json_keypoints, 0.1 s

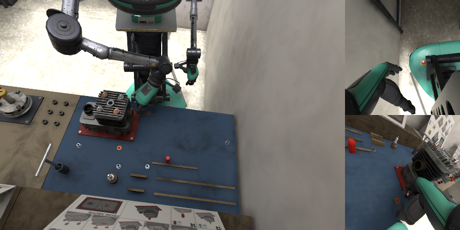R 419 3 807, 4 3 -100, 58 -81 0, 13, tips 17 27 106, 17 66 107, 6 44 74, -10 40 66, -21 39 59. L 73 212 636, -59 -27 -76, -63 -43 65, 96, tips 15 12 123, 21 -106 124, 4 -106 125, -13 -107 122, -28 -104 102. Base. Camera 839 46 1522, -48 8 -87, 5 100 6
{"right": {"points": [414.6, -1.2, 926.6, 409.6, 16.0, 806.8, 428.6, -10.5, 806.6], "thumb": [17.2, 27.5, 106.1], "index": [17.3, 66.4, 107.4], "middle": [6.4, 43.9, 73.8], "ring": [-10.0, 40.0, 66.1], "little": [-21.3, 39.5, 59.2]}, "left": {"points": [144.8, 244.7, 726.6, 37.0, 187.3, 673.2, 109.8, 237.7, 598.2], "thumb": [15.1, 12.0, 123.1], "index": [21.1, -105.7, 124.2], "middle": [4.0, -106.2, 125.3], "ring": [-12.6, -106.9, 121.5], "little": [-28.1, -104.4, 102.2]}, "base": [0.0, 0.0, 0.000]}

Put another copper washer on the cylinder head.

{"right": {"points": [416.2, -0.7, 907.8, 411.1, 16.1, 787.9, 430.4, -10.7, 787.9], "thumb": [17.1, 27.4, 106.1], "index": [17.1, 66.4, 107.3], "middle": [6.4, 44.0, 73.6], "ring": [-10.0, 40.6, 65.2], "little": [-21.1, 39.4, 59.2]}, "left": {"points": [144.8, 244.7, 726.6, 37.0, 187.3, 673.1, 109.7, 237.6, 598.2]}, "base": [-0.2, -0.1, -0.001]}
